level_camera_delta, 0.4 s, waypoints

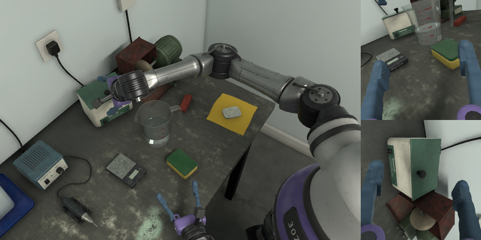R -242 754 680, -54 70 46, -24 -66 71, 100. L -12 884 403, -36 2 93, 93 1 36, 100. Camera 970, 0 79 61, 100 0 0

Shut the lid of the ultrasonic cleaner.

done
